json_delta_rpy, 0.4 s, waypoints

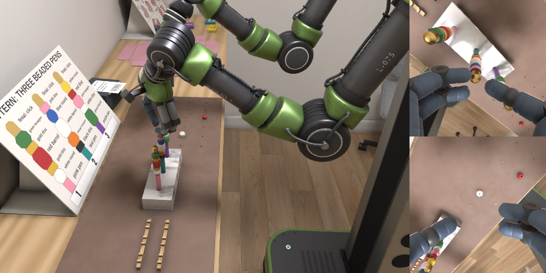R 572 -109 204, 0 0 -100, -76 -65 0, 45, tips 0 -31 129, 12 30 131, -12 30 131. L 574 129 179, 1 0 -100, 64 -77 0, 15, tips 0 16 129, 12 -15 131, -12 -16 131. Base. Camera 423 858 666, 5 -82 -57, -100 -6 0

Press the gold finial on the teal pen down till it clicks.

{"right": {"position": {"x": 0.0, "y": -0.3, "z": 0.1}, "rotation": {"roll": 0.1, "pitch": 0.0, "yaw": 0.7}, "grip": 0.36, "thumb": {"thumb_x": 0.0, "thumb_y": -0.1, "thumb_z": -0.1}, "index": {"index_x": 0.0, "index_y": 0.1, "index_z": -0.4}, "middle": {"middle_x": 0.0, "middle_y": -0.5, "middle_z": 0.2}}, "left": {"position": {"x": 4.3, "y": -5.8, "z": 0.3}, "rotation": {"roll": 0.0, "pitch": 0.0, "yaw": 0.5}, "grip": 0.03, "thumb": {"thumb_x": 0.0, "thumb_y": -5.0, "thumb_z": 0.0}, "index": {"index_x": 0.0, "index_y": 5.0, "index_z": 0.0}, "middle": {"middle_x": 0.0, "middle_y": 6.0, "middle_z": -1.0}}, "base": {"forward": -0.1, "left": 0.7, "turn_left": 0.0}}
